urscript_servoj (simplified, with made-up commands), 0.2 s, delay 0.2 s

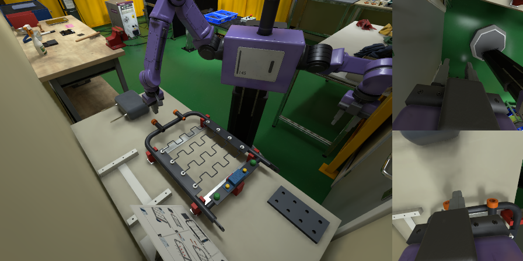R joints 160 22 -28 124 -24 -37 125, 340 -462 122, -9 -12 -99, -86 52 1, 0. L joints 147 96 52 134 -29 -137 63, 340 350 251, 0 0 -100, -50 -87 0, 40. Torso joints 756. Base. Camera 979 -17 750, -65 -22 -73, -31 95 -2
right: servoj([2.7865, 0.3841, -0.4941, 2.1648, -0.4145, -0.6491, 2.1858])
right: rq_move(255)
left: servoj([2.5618, 1.6765, 0.9154, 2.3335, -0.4995, -2.3897, 1.0948])
left: rq_move(147)
set_torso([0.756])
set_base([0.000, 0.000, 0.0000])

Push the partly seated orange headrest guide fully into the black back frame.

right: servoj([2.7357, 0.6214, -0.4797, 2.0113, -0.4501, -0.6263, 2.0957])
right: rq_move(253)
left: servoj([2.5608, 1.6789, 0.9149, 2.3338, -0.5011, -2.3920, 1.0948])
set_base([0.000, 0.000, 0.0004])
